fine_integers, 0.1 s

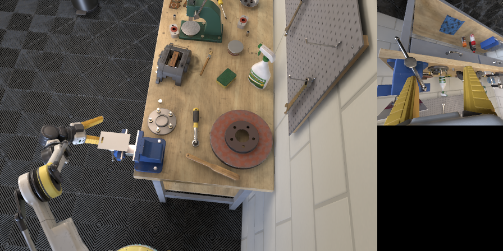R 506 469 979, 74 -44 -52, 44 89 -13, 111. Camera 274 -159 2350, 32 23 -92, 61 -79 1
50629,46883,97949,4091,21028,-4045,11100

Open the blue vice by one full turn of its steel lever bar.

52969,48422,96549,4082,21033,-4006,11098
